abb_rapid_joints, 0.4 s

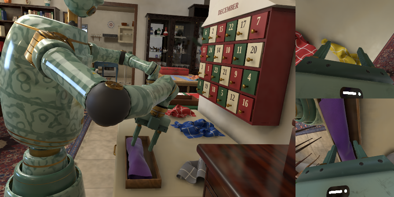R joints 76 52 -74 115 131 -124 15, 415 -235 806, -31 0 -95, 95 1 -31, 52. L joints 98 53 -96 111 112 -97 -2, 504 243 818, 0 -1 -100, -100 1 0, 84. Torso joints 224. Base. Camera 342 -908 1118, 12 97 -21, 99 -11 6
T_ROB_R: MoveAbsJ [76.1,52.3,-73.9,115.4,131.2,-124.4,15.1], vmax, fine, tool0;
T_ROB_R: g_MoveTo 52.5;
T_ROB_L: MoveAbsJ [97.7,52.9,-95.7,110.9,111.8,-96.6,-2.4], vmax, fine, tool0;
T_ROB_L: g_MoveTo 83.9;
Set_torso [223.9];
Set_base [0.0,0.0,0.0];

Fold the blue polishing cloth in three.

T_ROB_R: MoveAbsJ [80.7,53.6,-72.4,119.2,130.6,-124.5,17.8], vmax, fine, tool0;
Set_base [0.0,-0.1,0.0];
